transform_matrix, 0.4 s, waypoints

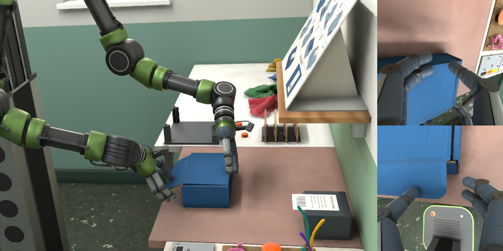R 370 -78 57, 51 21 -83, 10 -98 -19, 71, tips 0 -45 145, 12 43 146, -12 43 147. L 552 -44 95, 12 -47 -88, -8 -88 46, 24, tips 0 22 145, 12 -21 147, -12 -17 145. Base. Camera 600 -1322 776, -12 91 -39, 99 10 -7
right matrix: 0.854 0.096 0.511 0.370 -0.016 -0.978 0.209 -0.078 0.519 -0.187 -0.834 0.057; gripper: 0.071; thumb: 0.000 -0.045 0.145; index: 0.012 0.043 0.146; middle: -0.012 0.043 0.147
left matrix: 0.990 -0.075 0.119 0.552 -0.011 -0.885 -0.466 -0.044 0.140 0.460 -0.877 0.095; gripper: 0.024; thumb: 0.000 0.022 0.145; index: 0.012 -0.021 0.147; middle: -0.012 -0.017 0.145
base: 0.000 0.000 0.000

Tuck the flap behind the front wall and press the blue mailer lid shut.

right matrix: 0.845 0.083 0.529 0.374 -0.013 -0.984 0.177 -0.079 0.535 -0.157 -0.830 0.047; gripper: 0.069; thumb: 0.000 -0.043 0.145
left matrix: 0.990 -0.075 0.118 0.550 -0.011 -0.883 -0.469 -0.044 0.139 0.463 -0.875 0.090; gripper: 0.031; middle: -0.012 -0.030 0.149
